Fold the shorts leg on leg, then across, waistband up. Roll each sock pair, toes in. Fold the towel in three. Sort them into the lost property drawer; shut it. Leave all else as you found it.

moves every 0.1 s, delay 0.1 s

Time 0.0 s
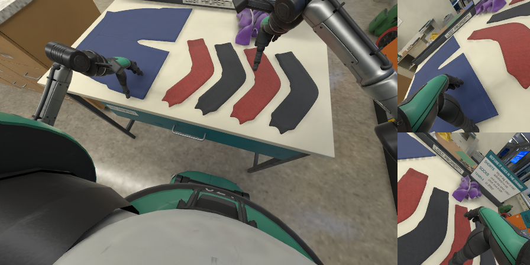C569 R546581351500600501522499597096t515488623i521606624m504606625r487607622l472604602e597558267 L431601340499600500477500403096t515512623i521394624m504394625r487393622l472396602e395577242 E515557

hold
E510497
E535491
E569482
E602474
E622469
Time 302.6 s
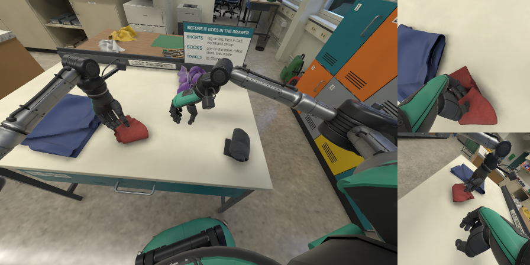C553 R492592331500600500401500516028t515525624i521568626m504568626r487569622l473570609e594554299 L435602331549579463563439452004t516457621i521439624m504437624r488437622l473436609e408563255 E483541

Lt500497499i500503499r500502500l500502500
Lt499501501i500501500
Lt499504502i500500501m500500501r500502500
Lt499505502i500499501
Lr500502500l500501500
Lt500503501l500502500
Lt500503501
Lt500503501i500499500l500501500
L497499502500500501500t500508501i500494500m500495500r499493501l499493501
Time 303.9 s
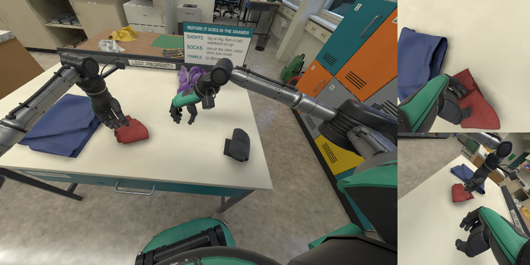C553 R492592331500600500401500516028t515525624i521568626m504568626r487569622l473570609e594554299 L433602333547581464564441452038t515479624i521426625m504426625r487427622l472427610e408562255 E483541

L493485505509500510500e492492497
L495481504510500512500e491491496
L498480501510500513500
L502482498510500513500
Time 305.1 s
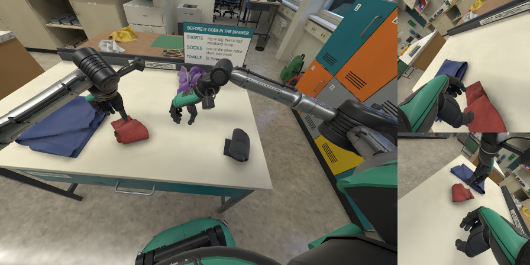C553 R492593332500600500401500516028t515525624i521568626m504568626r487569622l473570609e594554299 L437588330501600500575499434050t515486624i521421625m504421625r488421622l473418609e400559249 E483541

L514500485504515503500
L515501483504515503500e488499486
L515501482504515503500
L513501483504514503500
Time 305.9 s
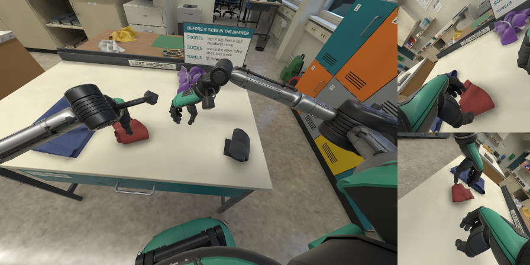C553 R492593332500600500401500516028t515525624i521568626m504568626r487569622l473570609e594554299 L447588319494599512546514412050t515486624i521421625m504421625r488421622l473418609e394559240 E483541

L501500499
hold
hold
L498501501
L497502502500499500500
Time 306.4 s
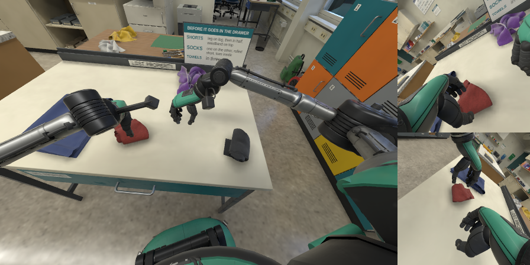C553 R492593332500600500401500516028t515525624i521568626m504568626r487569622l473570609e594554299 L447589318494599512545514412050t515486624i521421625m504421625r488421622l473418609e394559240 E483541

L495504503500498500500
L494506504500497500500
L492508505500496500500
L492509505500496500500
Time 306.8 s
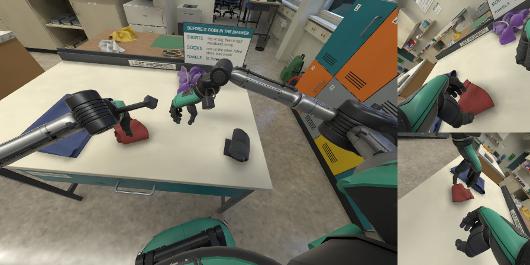C553 R492593332500600500401500516028t515525624i521568626m504568626r487569622l473570609e594554299 L445591320494599512548514413050t515486624i521421625m504421625r488421622l473418609e394560239 E483541

L492509505500496500500
L493509505500496500500
L494510504500496500500
L495510504500496500500
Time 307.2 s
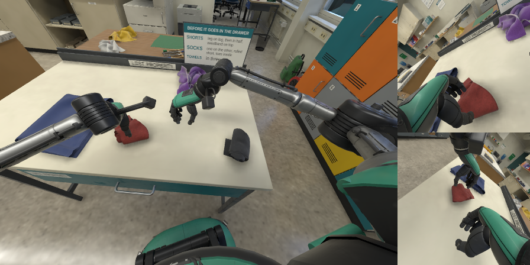C553 R492593332500600500401500516028t515525624i521568626m504568626r487569622l473570609e594554299 L442595322493599511553513416050t515486624i521421625m504421625r488421622l473418609e394562239 E483541

L496510503500497500500
L497511502500497500500
L499512501e501501501
L499512502
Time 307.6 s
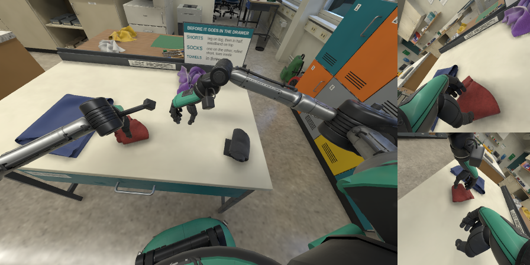C553 R492593332500600500401500516028t515525624i521568626m504568626r487569622l473570609e594554299 L440598323493599511556513418050t515486624i521421625m504421625r488421622l473418609e395563239 E483541

L499511502
L499512501
L500511500
L499510500
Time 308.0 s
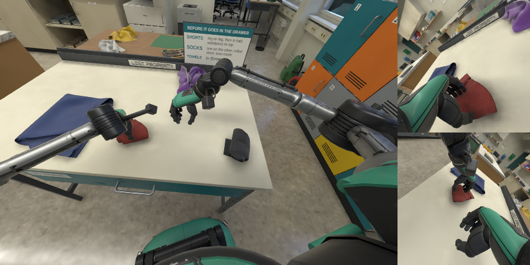C553 R492592331500600500401500516028t515525624i521568626m504568626r487569622l473570609e594554299 L440604324493599511556513419050t515486624i521421625m504421625r488421622l473418609e395564239 E483541

L500508500
L500506500i500500501
hold
L500503500
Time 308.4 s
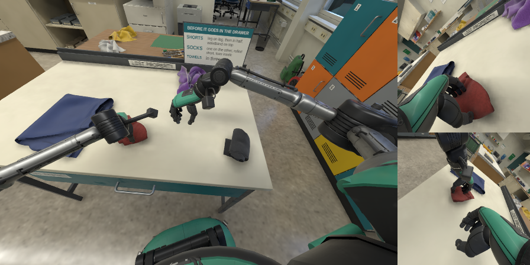C553 R492592332500600500401500516028t515525624i521568626m504568626r487569622l473570609e594554300 L440607324492599511557513419049t515485624i521421625m504421625r488421622l473418609e396565238 E483541

Li500499500
hold
Lt500501500
hold
Lm501499500
hold
hold
hold
L500503500m500501500
hold
hold
Lm499500500
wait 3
Lt500496500i500505499m500504500r500505500l500503500
L500503499t500495500i500505500m500505500l500504500
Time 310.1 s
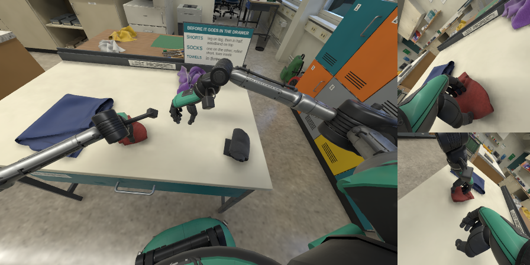C553 R492592332500600500401500516028t515525624i521568626m504568626r487569622l473570609e594554300 L440607324493599511557513419050t515486624i521421625m504421625r488421622l473418609e396565239 E483541

Li500505500m500505500r500506500l500504500
L500503498t500496500i500504500m500505500r500506499l500504500
L501504498i500505500m500505500r500506499l500504500
Lt500496500i500505500m500505500r500506500l500504500
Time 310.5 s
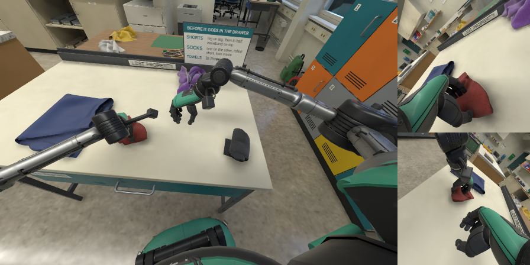C553 R492592332500600500401500516028t515525624i521568626m504568626r487569622l473570609e594554300 L440607324493599511556513419040t515482624i521426625m504427625r488429622l472424609e396565238 E483541

Li500505500m500505500r500505500l500504500
L500503498t501496500i500506500m500505500r500505500l500504500
Li500506500m500505500r500506500l500505500
L501504498t500496501i500506500m500506500r500505500l500505500
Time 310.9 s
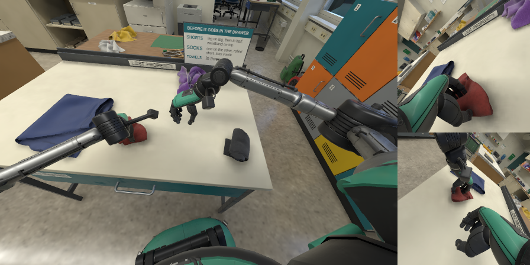C553 R492592332500600500401500516028t515525624i521568626m504568626r487569622l473570609e594554300 L440607323493599511556514419034t515479624i521430626m504432626r488434622l472429609e396565238 E483541

Lt500496501i500507500m500506500r500506500l500505500
L501504498t500495500i500507500m500506500r500506499l500506500
Lt500493499i500508499m500507499r500506499l500506500
L501504498t500492499i500509499m500507499r500506499l500506500
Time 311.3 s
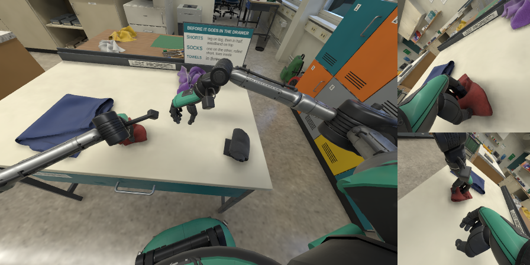C553 R492592332500600500401500516028t515525624i521568626m504568626r487569622l473570609e594554300 L440607323493599512556514419027t515477625i521435626m504437626r487440622l472436610e396565238 E483541

Lt500498499i500504499m500507499r500506500l500506500
L501504498m501507499r500505500l500506500
Lt500494499i500505499m501503499
L501504498t501478495i500513496m501505497
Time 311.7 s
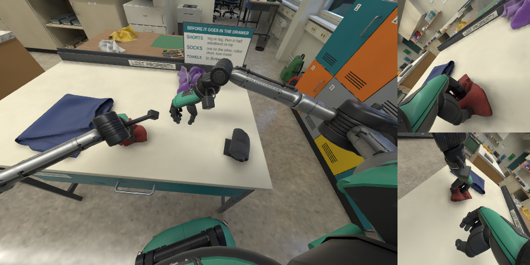C553 R492592332500600500401500516028t515525624i521568626m504568626r487569622l473570609e594554300 L441607323492599512557514419024t515478624i521438626m504441626r487445622l472443610e396565238 E483541

L501504498t503465489i499520493m500509496
Lt504461484i499522491m500511495
Lt504464484i499522491m500511495r500503499l500501500
Lt504465484i498523490m501512495l500502500
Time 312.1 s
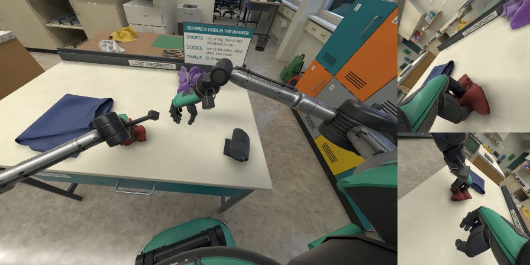C553 R492592332500600500401500516028t515525624i521568626m504568626r487569622l473570609e594554300 L441607322492599512557514419013t516470624i523441626m504442625r487445622l472445610e396565238 E483541

Lt503464484i494522491m501513495r501504499l500503500
Lt503463483i493522491r501505499
Li497524490m501513494r501505499l501503500
Lt503463483i496525490m501514494r500505499
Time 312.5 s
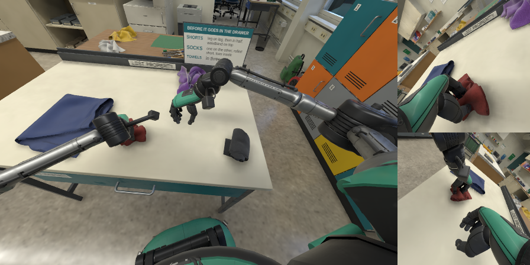C553 R492592332500600500401500516028t515525624i521568626m504568626r487569622l473570609e594554300 L441607322492599511557514419012t517470624i525442626m503443626r487447623l472448610e396565238 E483541

L500504499r500505499
Lt504462483i498526489l500501500
Lt504461482m502514494r501505499l500502500
Li499527488
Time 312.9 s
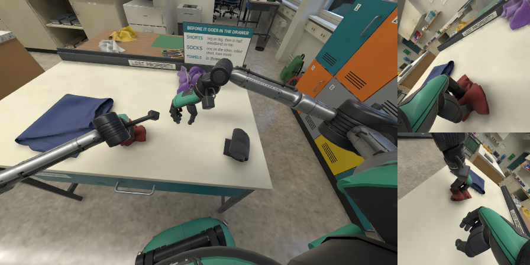C553 R492592332500600500401500516028t515525624i521568626m504568626r487569622l473570609e594554300 L441607322492599512556514419011t516470624i521442627m502444626r486449623l473450610e396565238 E483541

L500500500500500500500t503460482m502514494r502508496
L500499499m502514493r502508496
L499497498499501501500i497527488m502514493
L498493497499502501500t503459481m502514493
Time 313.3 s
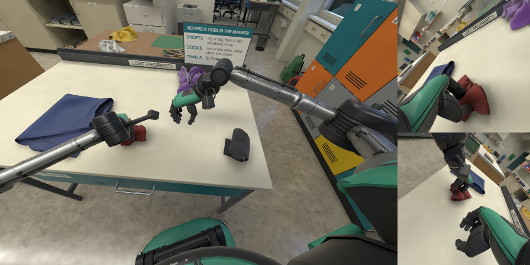C553 R492592331500600500401500516028t515525624i521568626m504568626r487569622l473570609e594554299 L441606322492599512556514418011t517470625i522443627m503446626r487451622l473452610e395565238 E483541

L498489496500502500500
L497489496500503500500t503458481i497527488
L497490495500504500500
L496493494500505500500t503458480m501514493
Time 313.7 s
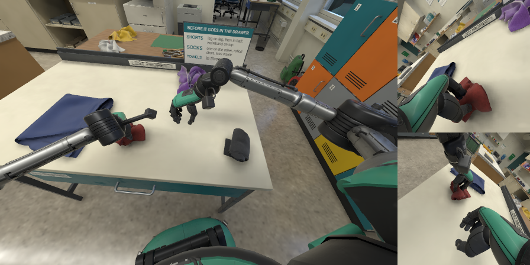C553 R492592331500600500401500516028t515525624i521568626m504568626r487569622l473570609e594554299 L440603321492599511553514417010t517470625i522443627m504446626r487452622l473452610e394564236 E483541

L496495492500506500500t503458480i497529487m501515493
L495496491500506500500
L495496490500506500500t503457480
L494497489500506500500m504514493
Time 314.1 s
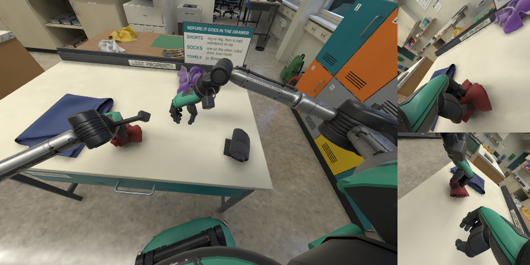C553 R492592331500600500401500516028t515525624i521568626m504568626r487569622l473570609e594554299 L438600317493599512546514412009t518470625i522443627m501448626r488453622l473452610e390561230 E483541

L493498487500506500500m504514493
L492498486500506500500t502456479i496529487
L492498485500506500500m504515493
L492498483500506500500
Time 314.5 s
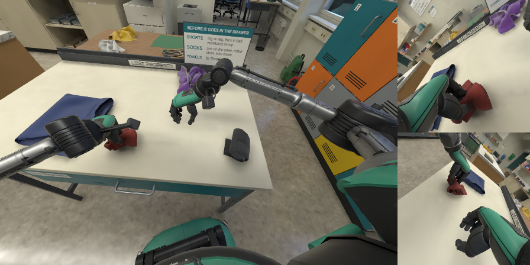C553 R492592331500600500401500516028t515525624i521568626m504568626r487569622l473570609e594554299 L436599312494599513537514408009t519470625i522444627m503447627r488454621l473452610e386557222 E483541

L492498483500506500500
L492499484500505500500t502455478
L493499487500504499500
L495500490499503499500
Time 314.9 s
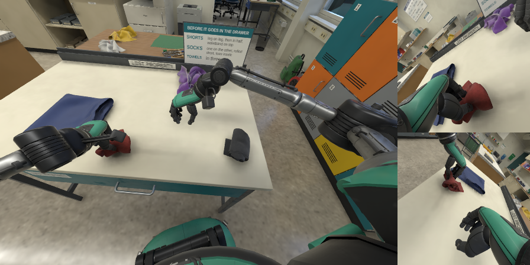C553 R492592332500600500401500516028t515525624i521568626m504568626r487569622l473570609e594554299 L433599305495599513530514406009t519470625i522444627m501449627r488454621l473452610e382553213 E483541

L497500494
L499500497
hold
hold
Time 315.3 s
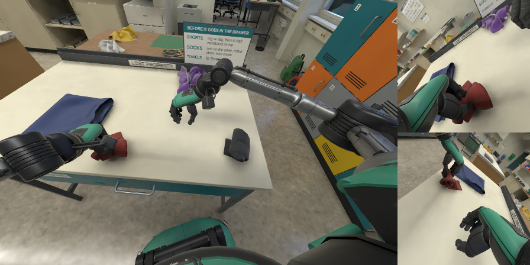C553 R492592331500600500401500516028t515525624i521568626m504568626r487569622l473570609e594554299 L432599303496599512528513405009t520470625i522444627m501449627r488455621l473452610e382552211 E483541

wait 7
L500499501499500500500
L499498502497500499500
L498496503495499498500
L498495504493498498500
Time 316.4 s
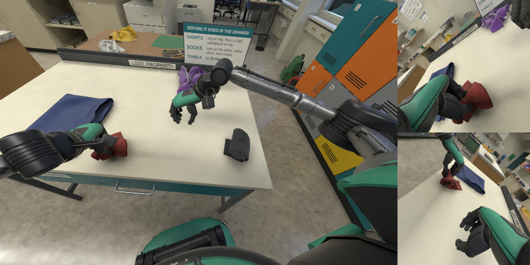C553 R492592331500600500401500516028t515525624i521568626m504568626r487569622l473570609e594554299 L431599303497600509528510405009t520470625i522444627m501449627r488455621l473452610e382552212 E483541

L498494505491498498500
L498494506490498497500
L497495507489498496500i496529487e503497517
L497495508489497496500
